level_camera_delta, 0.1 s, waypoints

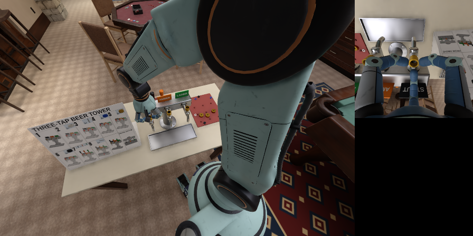R -138 497 314, 0 100 0, -98 0 21, 24, tips 0 -20 132, 17 10 132, -17 10 133. Base. Camera 741, 0 85 53, 100 0 0

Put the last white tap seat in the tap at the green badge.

R500490500500500500501i500500500m500500500
